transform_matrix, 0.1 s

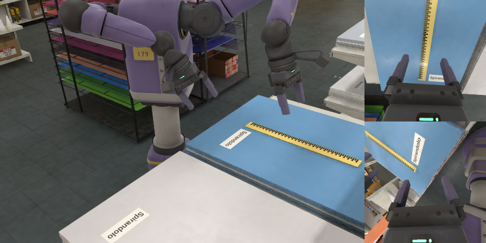R 216 178 142, 0 53 -85, 0 -85 -53, 68. L 224 412 144, 16 30 -94, 87 -49 0, 68. Camera 1073 358 584, -83 -23 -50, -23 97 -7
right matrix: 1.000 0.001 0.000 0.216 0.001 -0.848 0.530 0.178 0.001 -0.530 -0.848 0.142; gripper: 0.068
left matrix: 0.457 0.874 0.165 0.224 0.821 -0.486 0.299 0.412 0.341 -0.002 -0.940 0.144; gripper: 0.068

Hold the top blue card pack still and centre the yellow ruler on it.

done
